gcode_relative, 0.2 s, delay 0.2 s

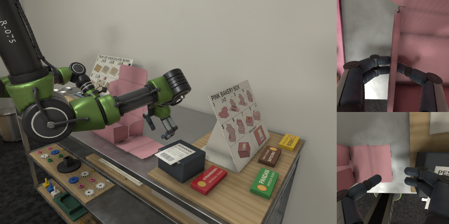R 508 -229 101, 17 14 -98, 4 -99 -13, 44, tips 0 -31 130, 12 30 131, -12 30 131. L 504 175 55, 28 0 -96, 2 -100 0, 5, tips 0 11 129, 12 -11 130, -12 -11 130. Base. Camera -11 -745 463, 69 63 -35, 68 -73 2

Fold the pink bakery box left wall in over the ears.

T1 G91 G1 X-0.2 Y13.4 Z-10.2
T2 G91 G1 X0.0 Y0.0 Z0.0 A0.0 B0.0 C0.0 S11.3
T2 M100 (thumb) 0.0 2.9 0.4
T2 M100 (index) 0.0 -2.6 0.2
T2 M100 (middle) 0.0 -2.6 0.2
